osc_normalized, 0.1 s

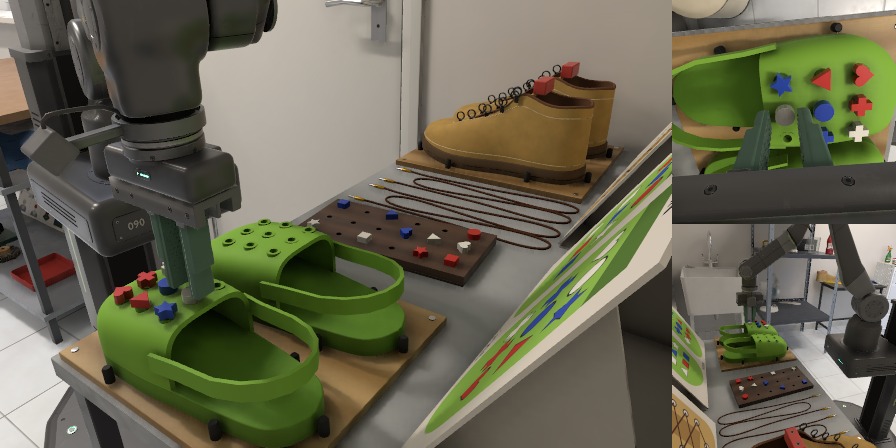R 527 -173 106, 0 0 -100, -99 -15 0, 22. Camera 926 -365 365, -65 61 -45, 70 72 -4

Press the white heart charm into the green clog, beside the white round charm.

[0.019, 0.110, 0.017, 0.002, 0.000, 0.014, 0.52]
